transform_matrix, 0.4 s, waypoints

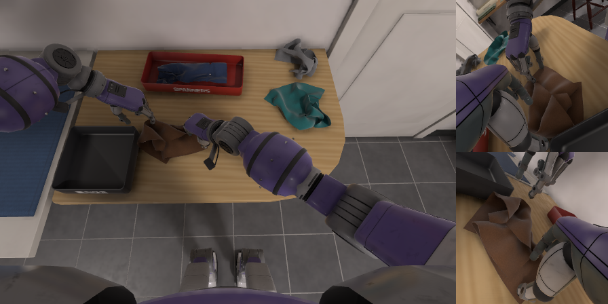R 409 98 21, 13 15 -98, 65 73 20, 25, tips 15 19 125, 15 75 125, 6 43 74, -10 40 66. L 434 256 86, -1 0 -100, -2 100 0, 36, tips 15 -11 124, 15 -82 125, 6 -43 74, -10 -40 66. Base. Head 0 66. Camera 89 0 639, 41 0 -91, 0 -100 0
right matrix: -0.749 0.650 0.130 0.409 0.663 0.734 0.148 0.098 0.000 0.197 -0.980 0.021; gripper: 0.025; thumb: 0.015 0.019 0.125; index: 0.015 0.075 0.125; middle: 0.006 0.043 0.074; ring: -0.010 0.040 0.066
left matrix: -1.000 -0.017 -0.010 0.434 -0.017 1.000 0.002 0.256 0.010 0.002 -1.000 0.086; gripper: 0.036; thumb: 0.015 -0.011 0.124; index: 0.015 -0.082 0.125; middle: 0.006 -0.043 0.074; ring: -0.010 -0.040 0.066
base: 0.000 0.000 0.000
head: -0.001 1.153

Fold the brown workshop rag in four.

right matrix: -0.750 0.649 0.124 0.407 0.661 0.737 0.138 0.096 -0.001 0.185 -0.983 0.015; gripper: 0.036; thumb: 0.015 0.009 0.125; index: 0.016 0.076 0.126
left matrix: -0.950 -0.272 -0.157 0.423 -0.267 0.962 -0.050 0.269 0.164 -0.006 -0.986 0.124; thumb: 0.015 -0.012 0.124; middle: 0.006 -0.044 0.073
head: -0.001 1.150
